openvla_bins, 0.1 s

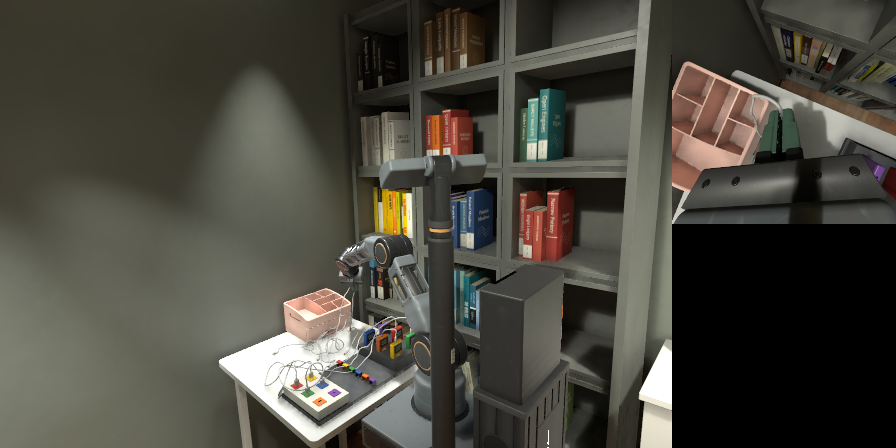R 83 261 1627, 22 66 72, 96 0 -29, 3. Base. Camera 762, -6 -98 -18

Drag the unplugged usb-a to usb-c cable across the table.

131 139 130 120 129 131 5 128 128 128
